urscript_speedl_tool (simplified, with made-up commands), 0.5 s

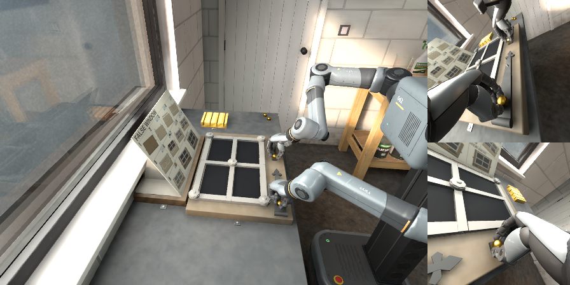R 274 693 894, 0 100 1, -61 -1 79, 16, tips 17 31 122, 25 62 124, 6 64 124, -14 42 56. L 234 693 611, -2 100 2, 40 3 -92, 11, tips 11 -34 122, 25 -66 125, 6 -57 123, -14 -43 56. Base. Camera 718, -1 57 82, 100 1 0

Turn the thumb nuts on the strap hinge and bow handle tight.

right: speedl(in_tool([0.000, 0.000, 0.000, 0.00, 0.00, 0.00]), a=5)
right: rq_move(252)
right: set_thumb([-0.001, -0.015, 0.006])
right: set_index([0.002, 0.006, 0.003])
right: set_middle([0.000, 0.006, 0.004])
right: set_ring([0.000, 0.000, 0.000])
left: speedl(in_tool([-0.001, 0.000, 0.000, 0.00, 0.01, 0.00]), a=5)
left: rq_move(254)
left: set_thumb([0.009, 0.002, 0.003])
left: set_index([0.000, 0.000, 0.000])
left: set_middle([0.000, 0.005, 0.000])
left: set_ring([0.000, 0.000, 0.000])
set_base([0.000, 0.000, -0.002])
